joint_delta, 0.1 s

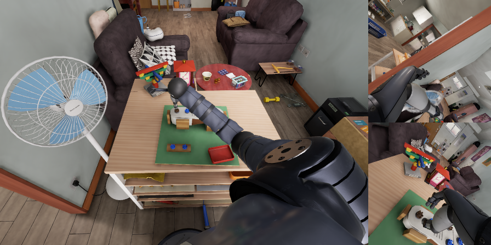R joints 28 31 -16 98 5 -87 50, 605 -369 947, 9 -5 -99, 79 -60 11, 32, tips 15 23 124, 24 70 126, 6 70 125, -10 40 67, -21 39 60. L joints 18 28 51 119 82 -78 68, 459 419 1292, 52 -84 13, -85 -52 3, 96, tips 15 12 123, 21 -106 124, 4 -106 125, -13 -107 122, -28 -104 102. Torso joints 759. Base. Head -37 49. Camera 113 -47 1467, 53 -40 -75, -60 -80 0

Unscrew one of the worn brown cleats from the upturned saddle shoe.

R524490505464525471487501t500499500i500500500m500500500r500500500l500500499 B500500500 E500500
